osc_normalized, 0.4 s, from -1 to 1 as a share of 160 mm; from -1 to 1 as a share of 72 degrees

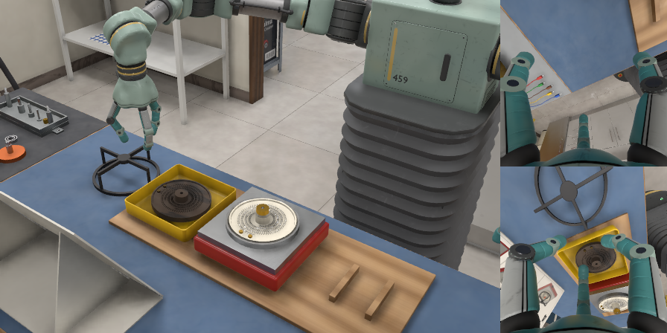R 519 -470 146, 0 1 -100, -56 83 0, 58, tips 0 -37 147, 32 18 147, -32 18 147. L 528 368 239, 0 0 -100, 0 -100 0, 142, tips 0 82 147, 71 -41 147, -71 -41 147. Base. Camera 1244 338 779, -68 -48 -56, -57 82 0

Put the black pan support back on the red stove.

[-0.013, -0.366, -0.258, 0.000, 0.004, 0.084, 0.19, 0.000, 0.000, 0.000, 0.000, 0.000, 0.000, 0.000, 0.000, 0.000, -0.001, -0.002, 0.001, 0.000, 0.000, 0.000, -1.00, 0.000, 0.000, 0.000, 0.000, 0.000, 0.000, 0.000, 0.000, 0.000, 0.000, 0.000, 0.000]
